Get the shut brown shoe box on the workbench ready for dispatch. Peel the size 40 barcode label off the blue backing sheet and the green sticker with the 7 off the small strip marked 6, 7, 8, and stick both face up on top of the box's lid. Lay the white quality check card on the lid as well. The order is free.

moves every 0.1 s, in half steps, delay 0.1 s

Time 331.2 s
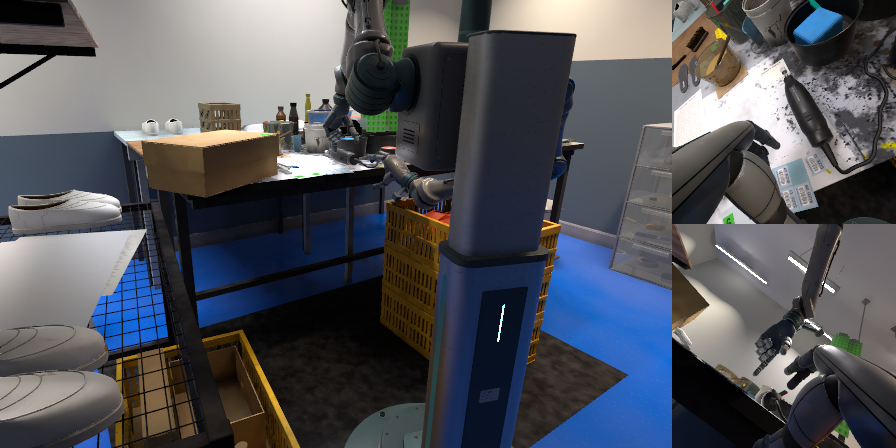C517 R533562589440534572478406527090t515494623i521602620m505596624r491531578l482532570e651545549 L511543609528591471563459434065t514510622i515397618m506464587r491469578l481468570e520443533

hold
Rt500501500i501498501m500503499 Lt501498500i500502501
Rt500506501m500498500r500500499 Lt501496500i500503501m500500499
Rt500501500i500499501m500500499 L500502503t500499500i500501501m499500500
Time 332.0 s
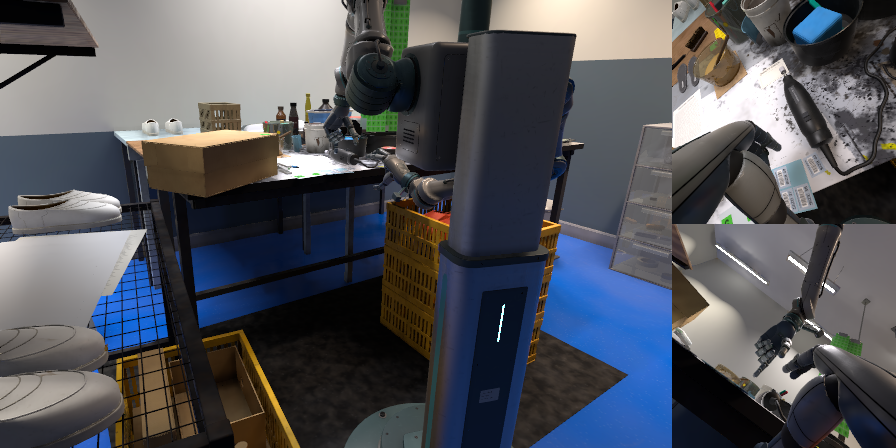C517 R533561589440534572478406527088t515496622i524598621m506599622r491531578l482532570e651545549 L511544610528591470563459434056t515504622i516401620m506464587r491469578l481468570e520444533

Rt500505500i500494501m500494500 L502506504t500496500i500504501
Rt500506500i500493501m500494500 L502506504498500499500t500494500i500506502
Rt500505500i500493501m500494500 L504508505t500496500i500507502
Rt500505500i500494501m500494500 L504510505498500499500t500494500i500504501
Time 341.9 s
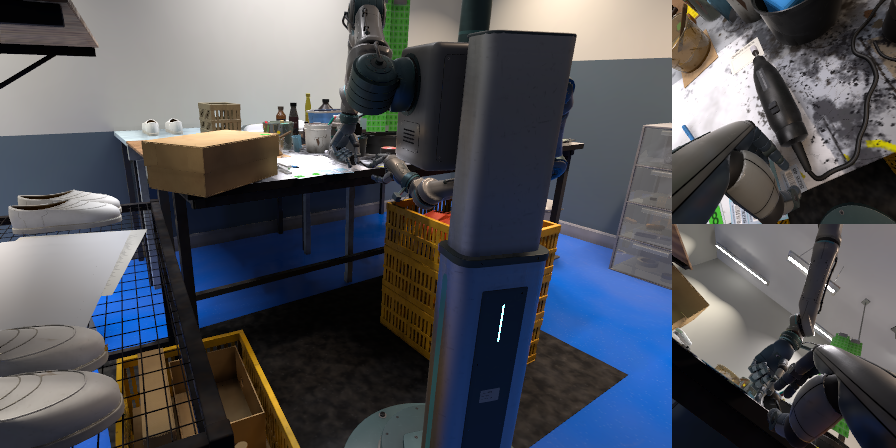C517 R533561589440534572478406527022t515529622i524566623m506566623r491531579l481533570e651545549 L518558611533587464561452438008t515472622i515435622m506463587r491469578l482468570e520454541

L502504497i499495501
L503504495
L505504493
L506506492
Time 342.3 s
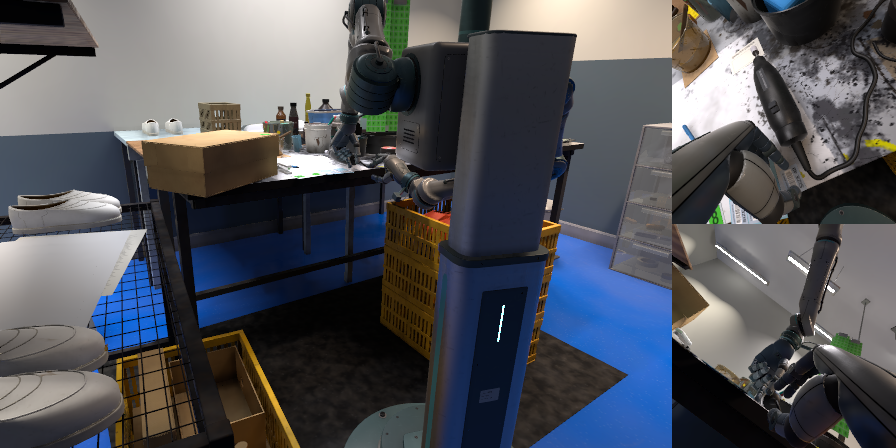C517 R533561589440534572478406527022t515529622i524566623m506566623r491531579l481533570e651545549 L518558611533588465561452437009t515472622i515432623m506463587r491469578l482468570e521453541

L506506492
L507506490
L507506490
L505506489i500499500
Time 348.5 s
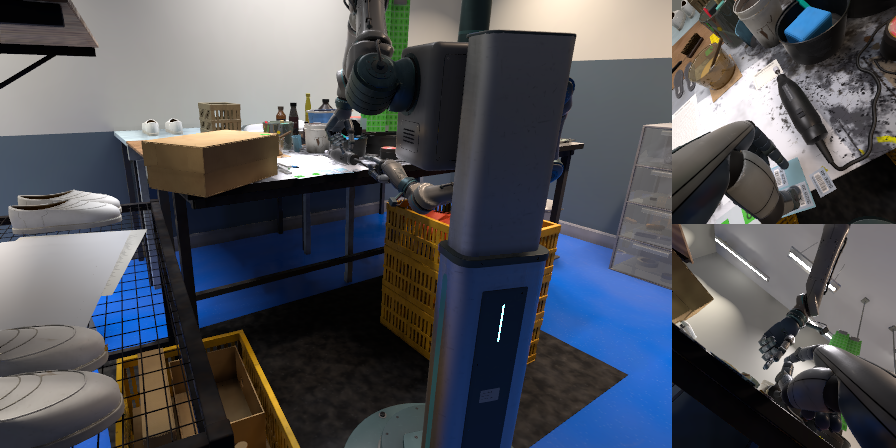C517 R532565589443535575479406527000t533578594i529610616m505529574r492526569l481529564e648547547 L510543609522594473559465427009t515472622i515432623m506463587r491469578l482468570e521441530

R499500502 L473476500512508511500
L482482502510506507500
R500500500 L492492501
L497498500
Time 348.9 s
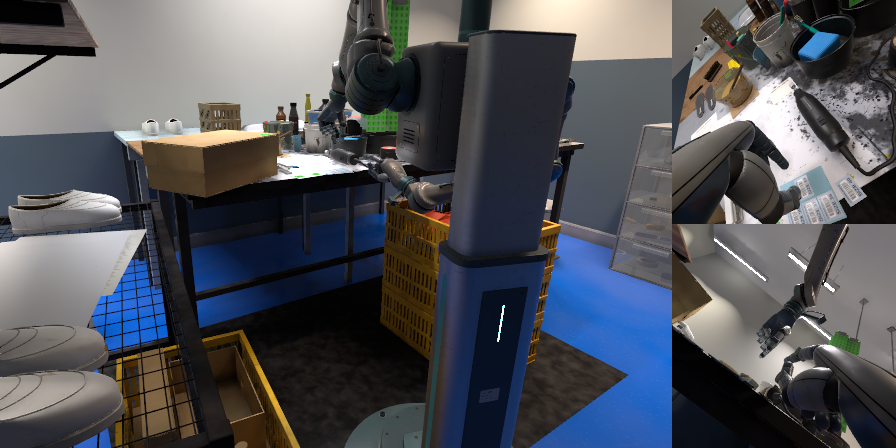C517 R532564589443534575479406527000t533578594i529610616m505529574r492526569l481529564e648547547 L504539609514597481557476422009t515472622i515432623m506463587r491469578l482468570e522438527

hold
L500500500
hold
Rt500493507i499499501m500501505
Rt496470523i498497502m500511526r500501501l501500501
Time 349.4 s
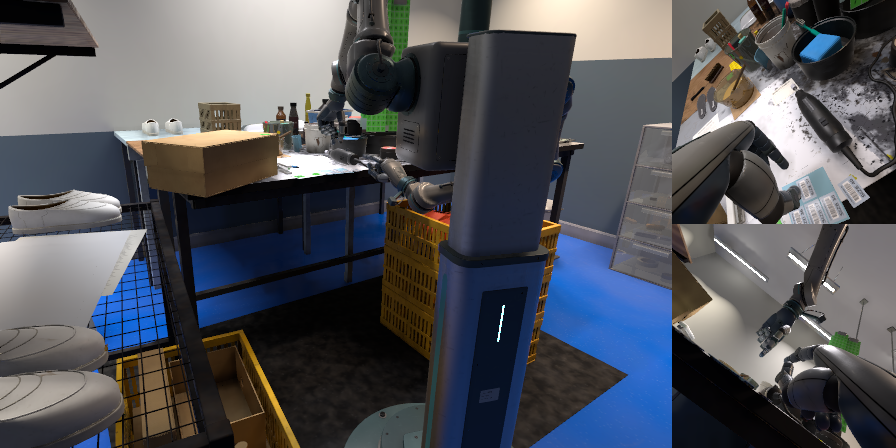C517 R532565589443534575479406527000t533578595i529610616m505529574r492526569l481529564e648547547 L504539609515597481557476422009t515472622i515432623m506463587r491469578l482468570e522438527

Rt491440530i496495503m500536544r500501502l501501502
Rt488432522i496495503m500566543r499503506l501501502
Rt487440508l500503505
Rt489461498m501543507
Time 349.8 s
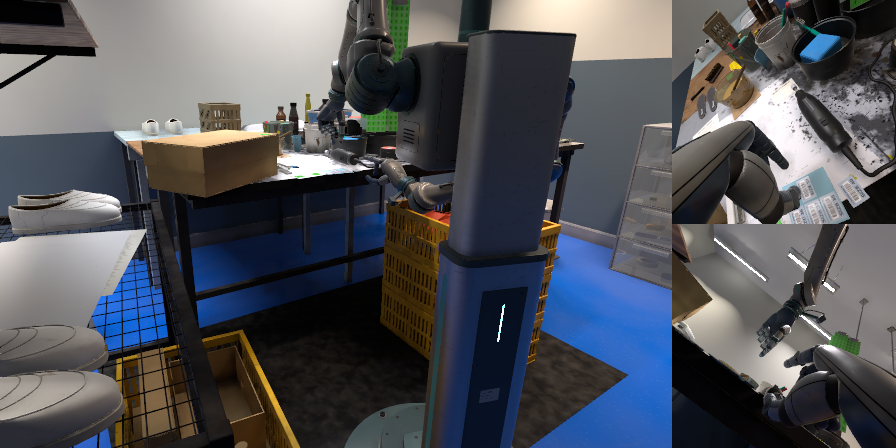C517 R532565589443534575479406527056t524519625i525605619m505574622r492528572l481529566e648547547 L504539609515597481557476422009t515472622i515432623m506463587r491469578l482468570e522438527

Rm501521499r500501502
Rr500501502l501501502
Rr500501502 Li500502500
Rl501501501 Lt514496501i500492501m500498503r500500501
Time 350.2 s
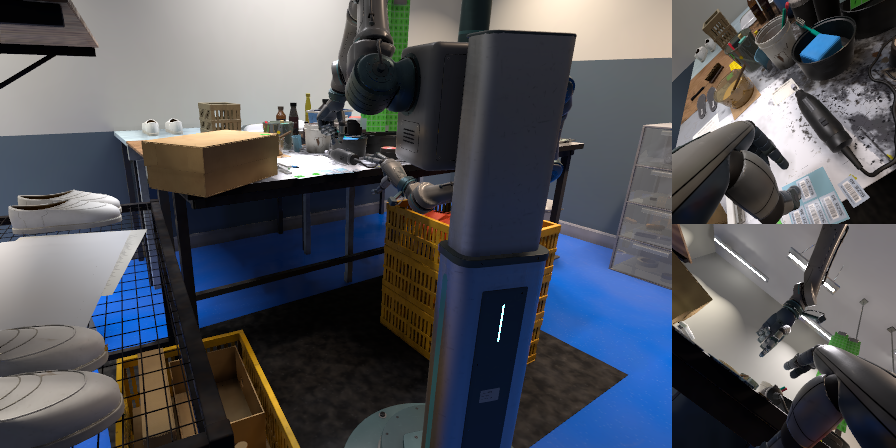C517 R532565589443534575479406527093t515490622i524604619m506605623r491530576l481532570e648547547 L504539609515597481557476422009t515472622i515432623m506463587r491469578l482468570e522438527

Rr500501501l501501501 Lt538477493i501465496m498478527r499495514l500499505
Lt550458479i504441483m496428535r493454539l492481526
Lt538443463i511438470m498401514r492415531l481443530
Lt505441456i509461475m500410486r493403504l478421509
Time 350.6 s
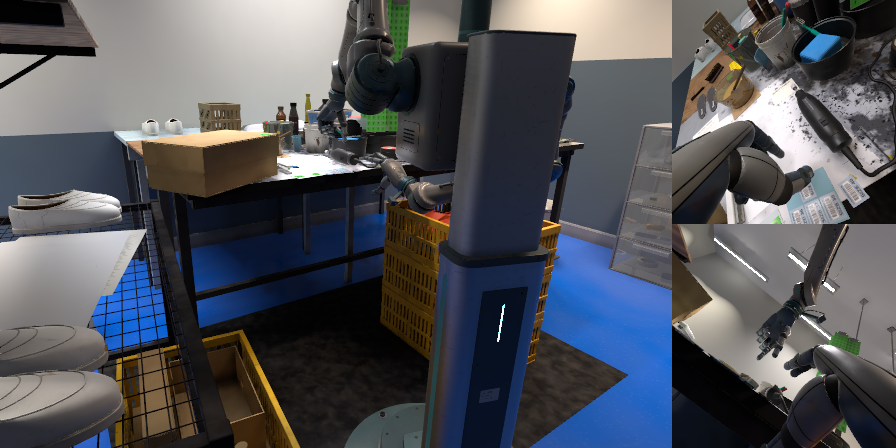C517 R532565589443534575479406527093t515490622i524604619m506605623r491531578l481532571e648547547 L504539609515597481557476422025t560446612i517389616m503423622r488449607l480460586e522438527

Lt491460468i508483485l483434490
Lt489481485m501489492r500470482l491466484
Lt493496498i502501501m501507505r500492493l498490492
Lt495507510i502510510m500544522r501517511l500504503
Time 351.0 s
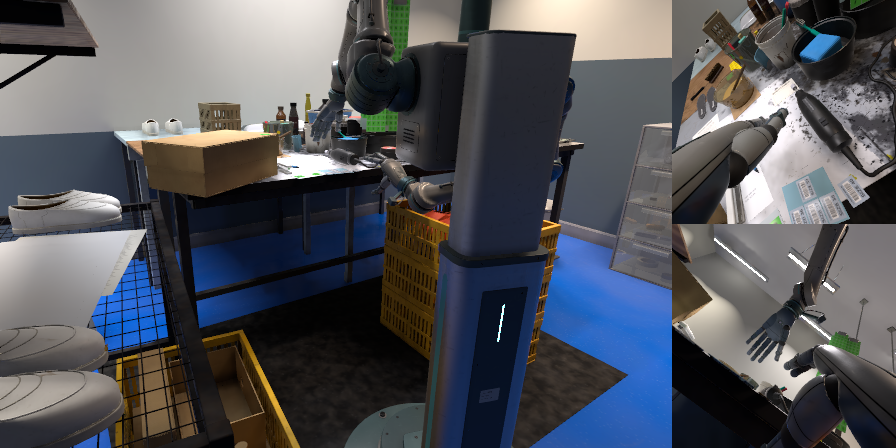C517 R532565589443534575479406527093t515490622i524604619m506605623r491531578l481532571e648547547 L504539609515597481557476422024t559398574i526362595m504356603r483365600l458386587e522438527

Lt489515516i503517514m501592504r504568517l508536516
Lt481521517i502520515m501602470r507601486l518572503
Lt481517511m501572456r507588458l521576477
Lt485510505i500508505r505547455l511553464
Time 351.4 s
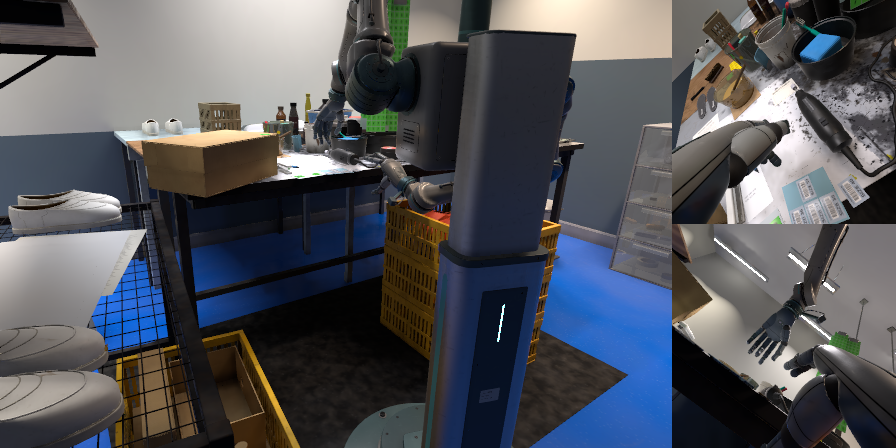C517 R532565589443534575479406527093t515490622i524604619m506605623r491531578l481532571e648547547 L504539609515597481557476422000t548411590i529377608m505442615r487426617l470418602e522438527

Li500507504
Lt498502500i500506503m500503491r501502491l506503488
Rt500502500 Lt500502500r500501494l502501495
Rt500510502i499495502m500495501r500500499l501500499 Lt500502500m500501495
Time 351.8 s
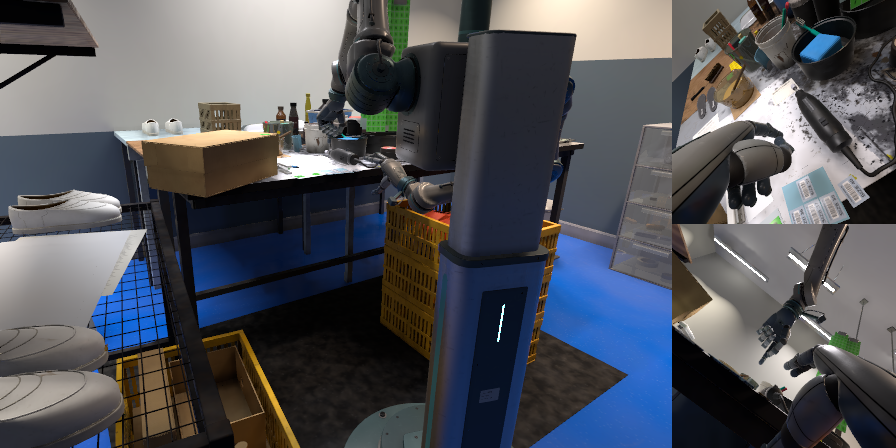C517 R532565589443534575479406527093t515490622i524604619m506605623r491531578l481532571e648547547 L504539609514597481557476422000t533420594i529389615m506471577r492473572l481471566e522438527

R499500502t500503500i500497501m500496500r500501500l501500500
Rt500513502i500494502m500492501r500500498l501500499
Rt500498499i501500500m500500499r500500501l501500501
Rt500509501i500495501m500497500r500499499l501500499
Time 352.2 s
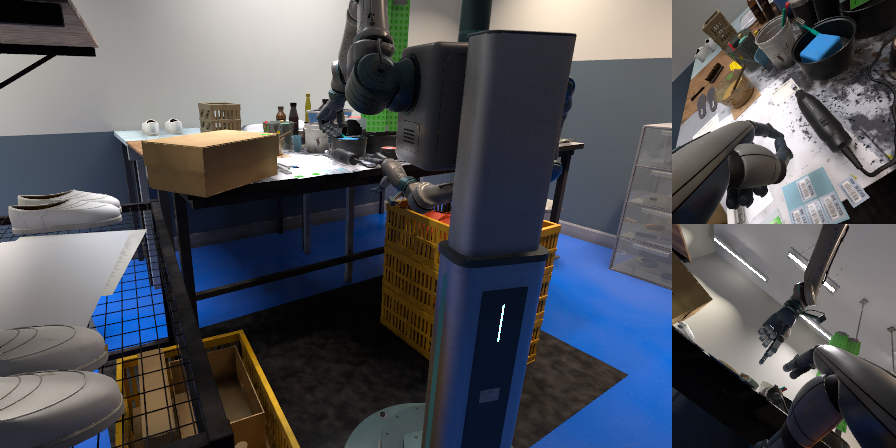C517 R531565589443534575479406527086t515499623i524599621m506599624r492532577l482532570e648547547 L504539609515597481557476422000t533422594i529390616m506471574r492474569l481472564e522438527

Rt500497498i500499500m500499499r500500501l501500501
R499500502t500504500i499496501m500498500r500500499l501500499
R498500503t500498498i500501500m500498499r499500500l500500501
R497498505t500500499i500498501m500497500
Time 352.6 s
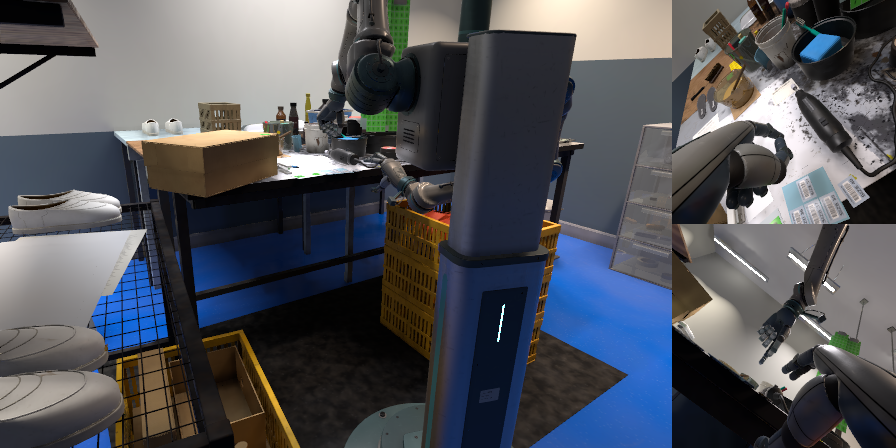C517 R531565590443534575479406527082t515500623i524596621m506598623r492531578l482532570e648547548 L504539609515597481557476422000t533422594i529390616m506471574r492474569l481472564e522438527

R495498507t500502499m500496499
R494498508t500503500i500496501m500495500
R493498507t500504500i500495501m500495500
R493498507t500504500i500495501m500494500
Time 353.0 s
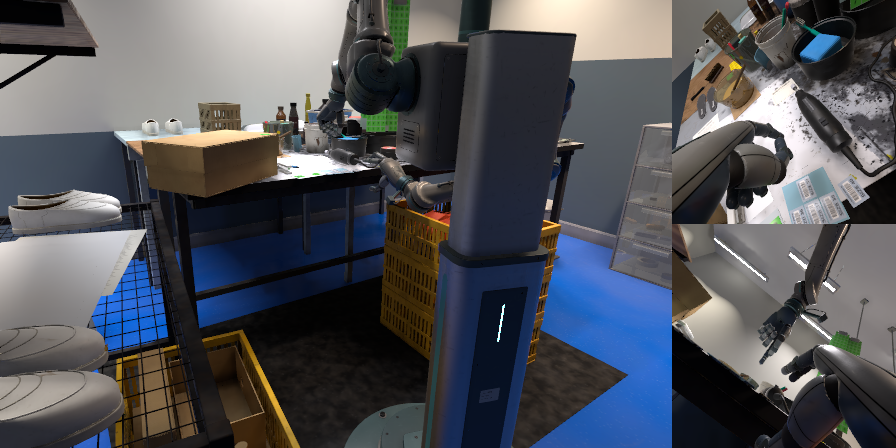C517 R530564591443534575479406527076t515502622i524594622m506593623r491531578l481532571e647547548 L504539609515597481557476422000t533422594i529390616m506471574r492474569l481472564e522438527

R493500510t500504500i500495501m500495500
R492498511i500494500m500495500
R493498510t500508500i500494500m500495500
R493498510t500503500m500495500
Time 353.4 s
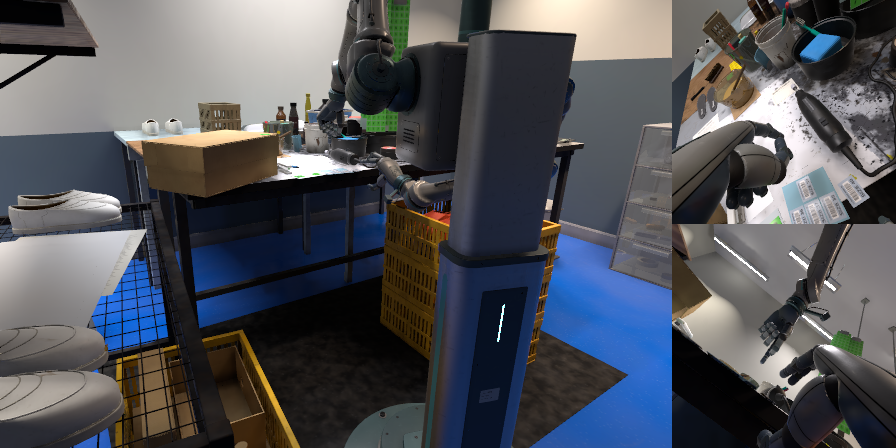C517 R528564593443534575479406527066t515506622i524587623m506587623r491531578l481532571e645547550 L504539609514597481557476422000t533422594i529390616m506471574r492474569l481472564e522438527

R493498510t500508500i500494500m500495500
R492498511t500507500i500494500m500495500
R492498511t500509500i500493500m500495500
R493498510i500494500m500495500
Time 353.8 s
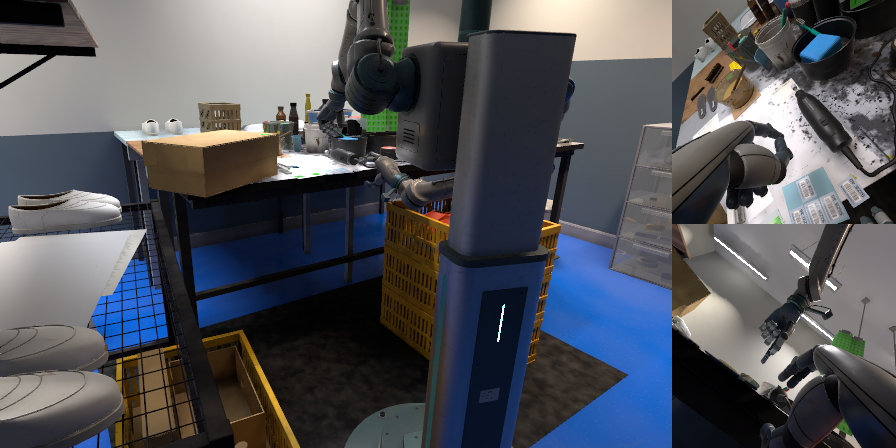C517 R527564596443534575479406527051t515515622i524580623m506581623r491531578l481532571e643547551 L504539609514597481557476422000t533422594i529390616m506471574r492474569l481472564e522438527

R493498510t500506500i500495500m500495500
R493498510t499505500i500495500m500495500
R494500508t499506500i500496500m500495500
R495500507t500506500i500496500m500495500
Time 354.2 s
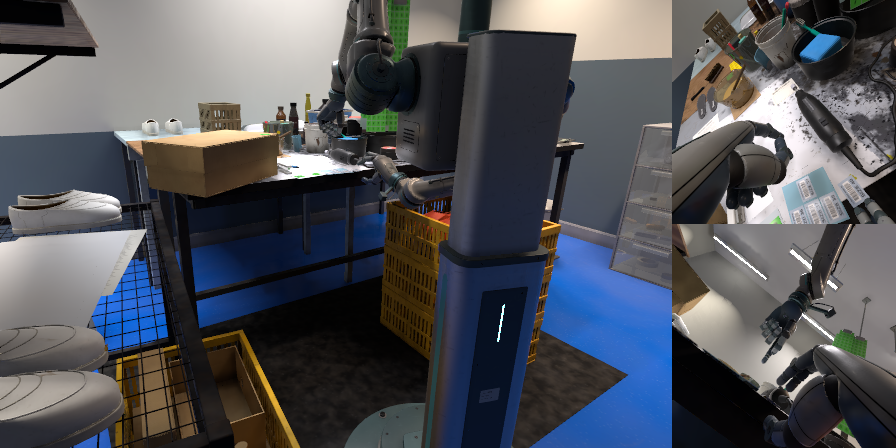C517 R525563598443534575479406527039t515521622i524574623m506576623r491531578l481532571e642547552 L504539609514597481557476422000t533422594i529390616m506471574r492474569l481472564e522438527

R495498507t500503500i500496500m500495500
R497498505t500503500i500496500m500495500
R497498505t500504500i500496500m500495500
R498500503i500496500m500496500
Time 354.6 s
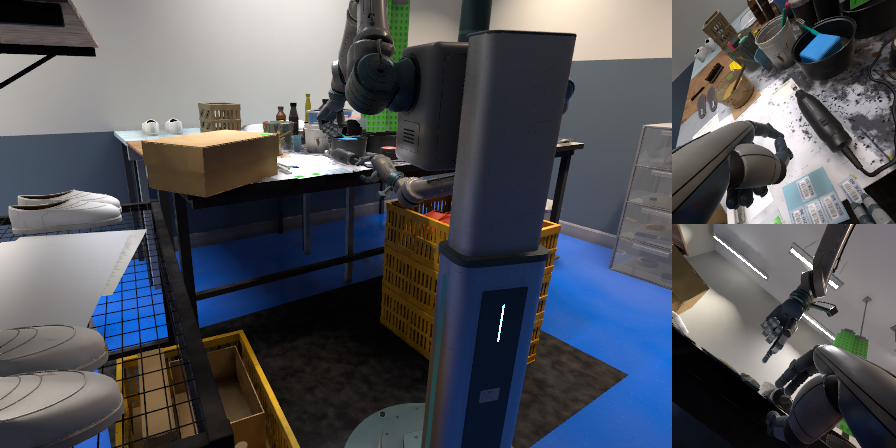C517 R524563599443535575479406527027t515526622i524569623m506569623r491531578l481532571e641546552 L504539609514597481557476422000t533422594i529390616m506471574r492474569l481472564e522438527

R499500502t500504499i500499500
Rt501514496i499493499m500493498r501499497l502500497
Rt500505498i500498499m500497499r500500499l501500500
Rt501512496i499494499m500494498r500499497l501500497
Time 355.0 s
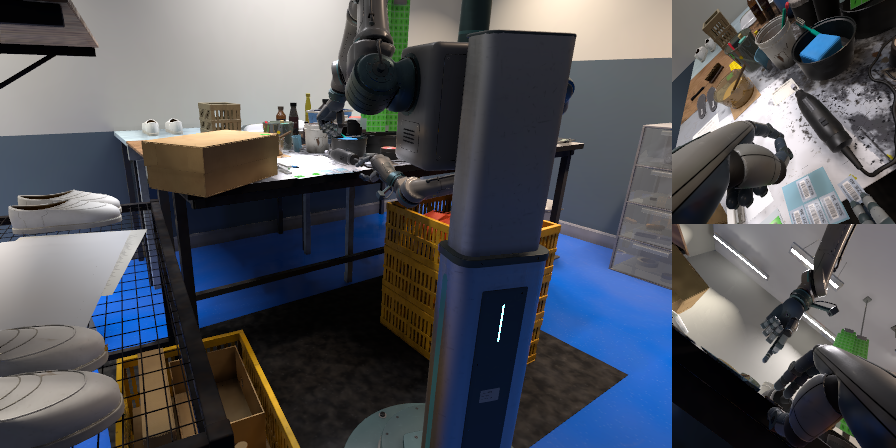C517 R524563599443535575479406527013t515535620i523564622m506563622r491531577l482532569e641546552 L504539609515597481557476422000t533422594i529390616m506471574r492474569l481472564e522438527

Rt499493502i501503501m500503501r500501501l500501502
Rt499489502i500507501m500507501
R500504500t499487503
R499506502i500504500
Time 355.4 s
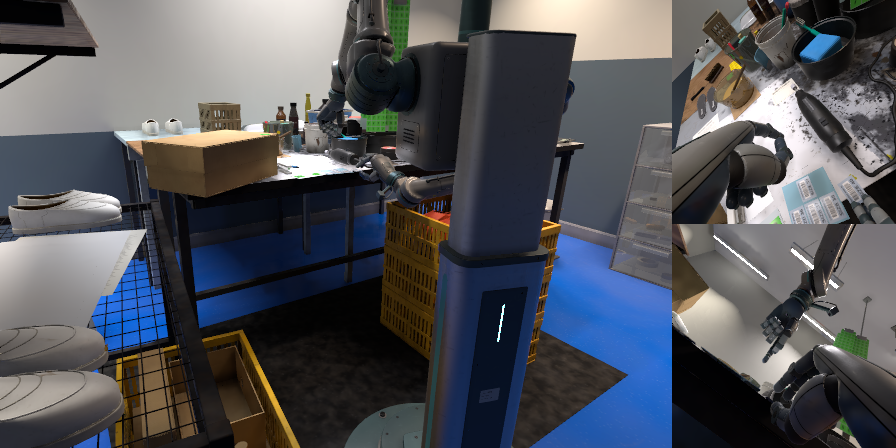C517 R524563599443534575479406527020t515531621i524566623m506566622r491531578l481532570e641546552 L504539609515597481557476422000t533422594i529390616m506471574r492474569l481472564e522438527

hold
R498502503
R495500507
R494498508
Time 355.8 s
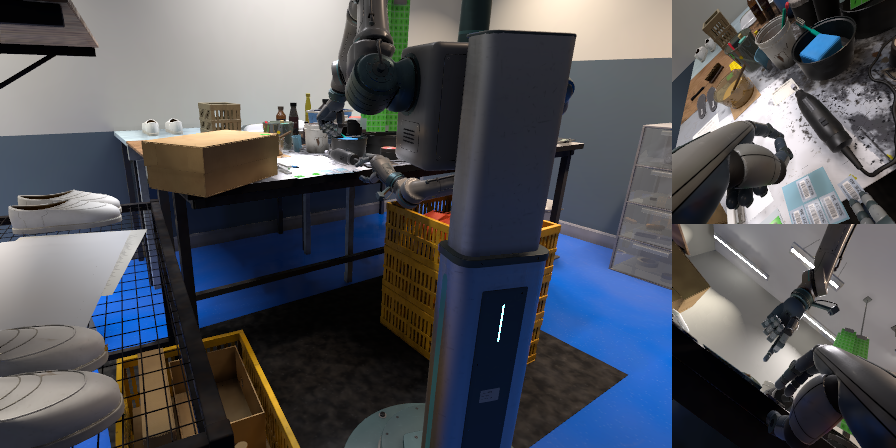C517 R524564600443534575479406527027t515526622i524569623m506569623r491532578l481532570e640546553 L504539609515597481557476422000t533422594i529390616m506471574r492474569l481472564e522438527

R494498508
R495498504
hold
R499500502
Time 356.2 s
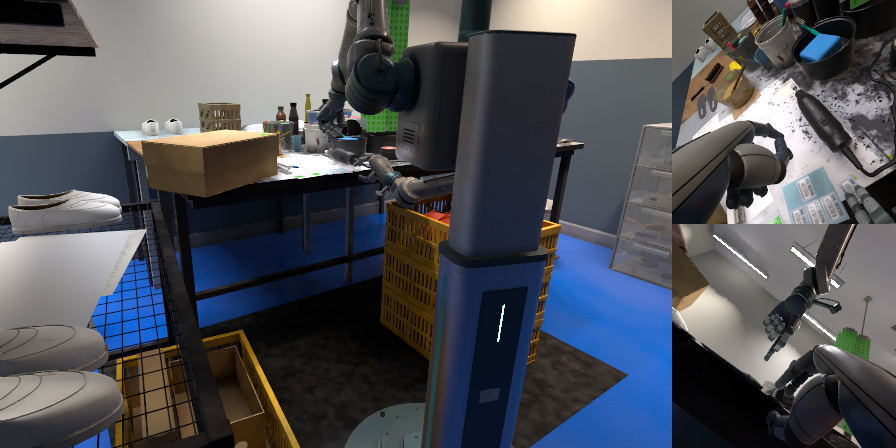C517 R523563601443534575479406527028t515526622i524569623m506569623r491532578l481532570e639546553 L504539609515597481557476422000t533422594i529390616m506471574r492474569l481472564e522438527

hold
R500500500
Rt500504500i500496500m500496500
R500500500t501505499i500498500m500498500l501500500
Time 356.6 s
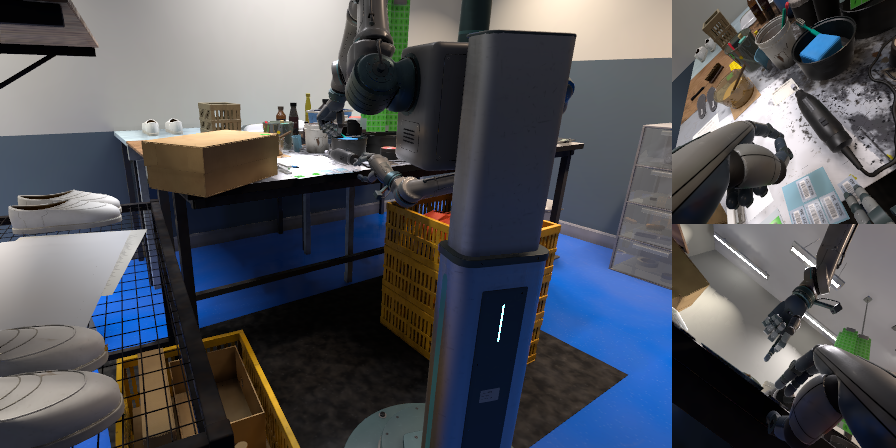C517 R522563601443534575479406527026t515527622i524568623m506568623r491532578l481532570e639546553 L504539609515597481557476422000t533422594i529390616m506471574r492474569l481472564e522438527

R499498502t500505500i500496500m500497500
Rt500504500i500495500m500496500e501504496
hold
Rt500501500i500498500m500498500
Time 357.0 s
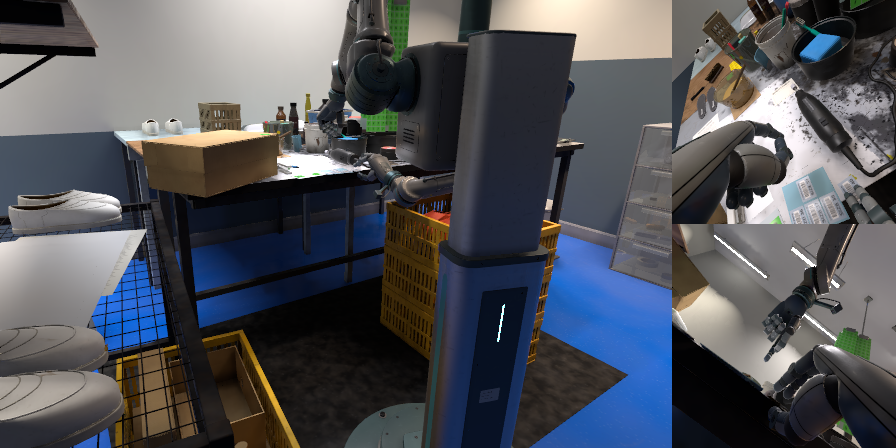C517 R522563602443535575479406527016t515532622i524563623m506563623r491532578l482532570e639547553 L504539609515597481557476422000t533422594i529390616m506471574r492474569l481472564e522438527

Rt501505498i500497499m500498499r500499499
Rt500502500i500499500m500498500r500499500
Rt500505498i500497499m500498499r500499499
Rt501510497i499495499m500495499r500499496l501499497
Rt500502501i500498500m500497501r499500500l500500501
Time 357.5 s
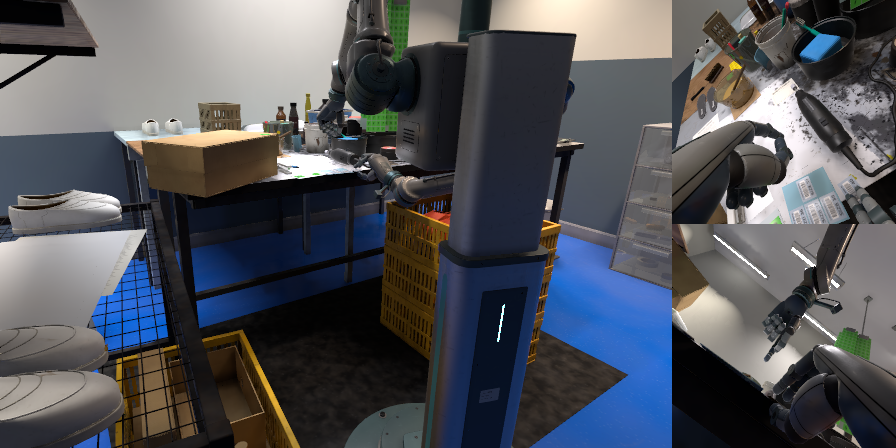C517 R522563602443535575479406527011t515535621i524560622m506561622r492531578l482532570e639547553 L504539609515597481557476422000t533422594i529390616m506471574r492474569l481472564e522438527

Rr500500501
Rt499498502i501498499m500498501r500501502
Rt500502501i500496499m500496500
Rt500504500m500495500
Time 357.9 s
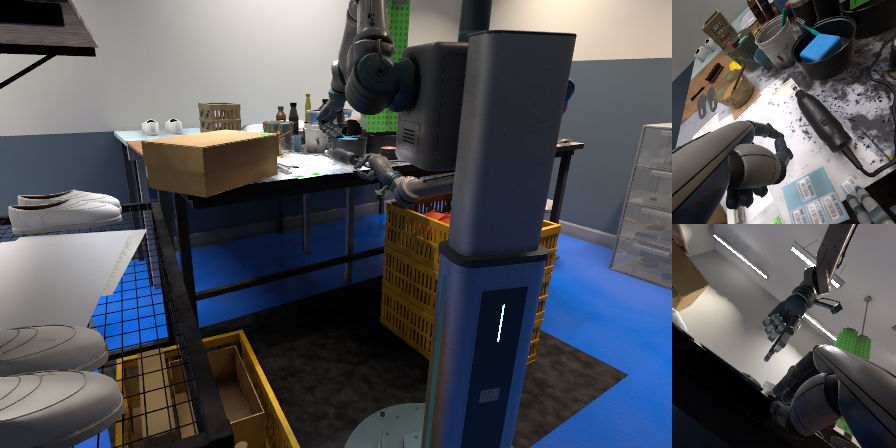C517 R522563602443534575479406527004t515538622i524557622m506557623r491531578l481532571e639547553 L504539609515597481557476422000t533422594i529390616m506471574r492474569l481472564e522438527

Rt500504500i500503501m500495500
Rt500504500i500497499
Rt500505497i499497499m500498498r500500499l501500499
Rt501512495i498492498m500495497r500499496l501499497
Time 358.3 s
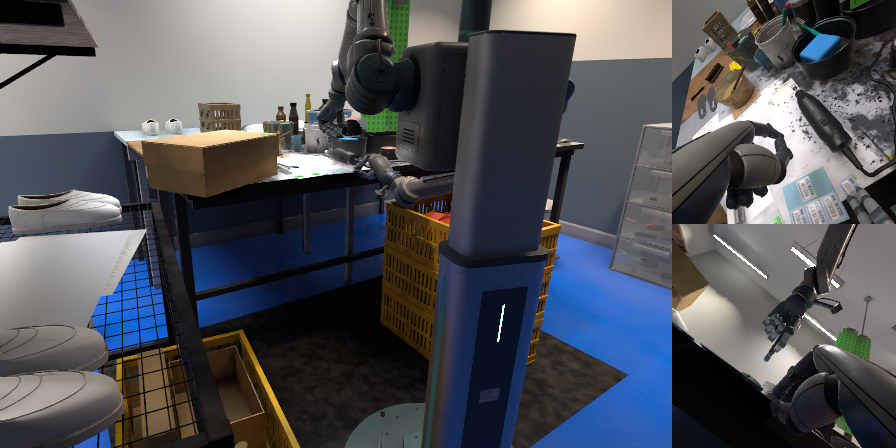C517 R522563602443534575479406527000t515541623i524555621m506553624r492532578l482532571e639547553 L504539609515597481557476422000t533422594i529390616m506471574r492474569l481472564e522438527

Rt502517491i498492497m499492495l502499496
Rt502516493r500499496l502499496
Rm499491496r500499496l502500496
Rr500499496l502500496
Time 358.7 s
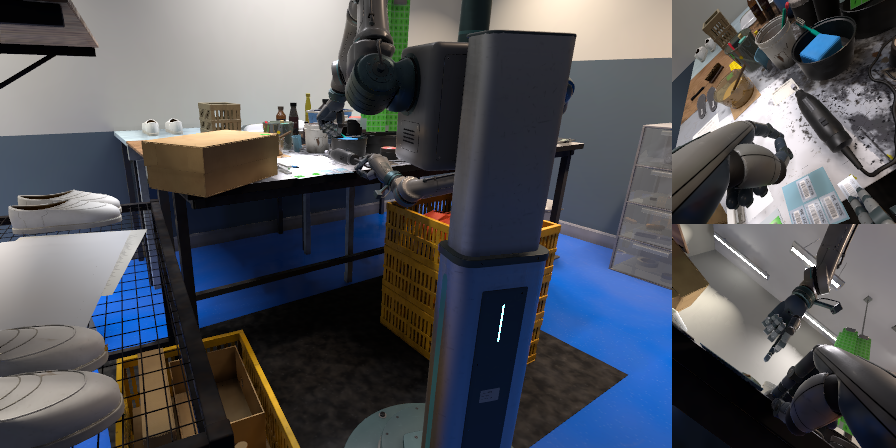C517 R522563602443534575479406527000t515542621i523553621m505553622r492531575l483531566e639547553 L504539609515597481557476422000t533422594i529390616m506471574r492474569l481472564e522438527

Rm500492496r500499496l501499496
R501498498t502514494i499494498r500499496l501499496
R503496495t502513494m500493496r500499496l500499496
R506494492i499495498r500499496
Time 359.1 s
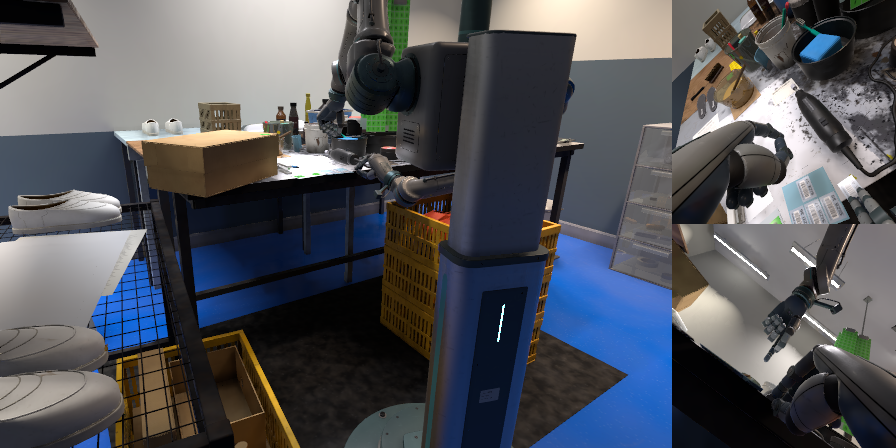C517 R522563601443534575479406527000t515542621i523553621m506553622r492529571l484530562e639547553 L504539609515597481557476422000t533422594i529390616m506471574r492474569l481472564e522438527

R508492489t501512495m500494497r500499496
R509488487r500499496l500501499
R511486488r500500496
R513480485t501511495l500501499
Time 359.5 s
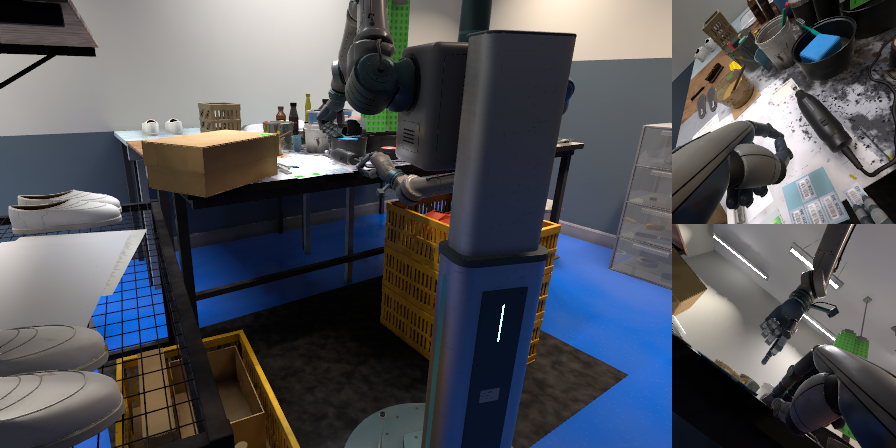C517 R524560599443535575479406527000t515542621i524554621m506553622r492528567l483530558e642546552 L504539609515597481557476422000t533422594i529390616m506471574r492474569l481472564e522438527

R513478482
R512480484
R509484487r500500497
R506492492
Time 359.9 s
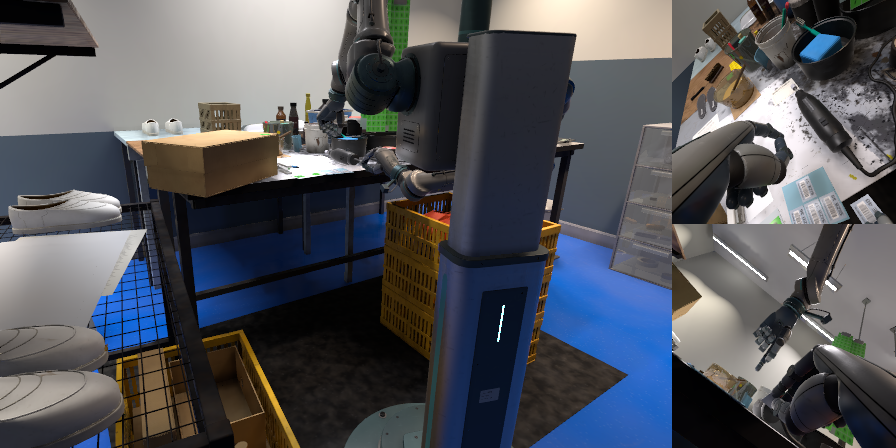C517 R527556595443535575479406527000t515542621i524554621m506553622r492528565l483531557e646545552 L504538609515597481557476422000t533422594i529390616m506471574r492474569l481472564e522438527

R502498497
hold
hold
R500496500 L500496500
R500484500e501488496 L500484500e500484500
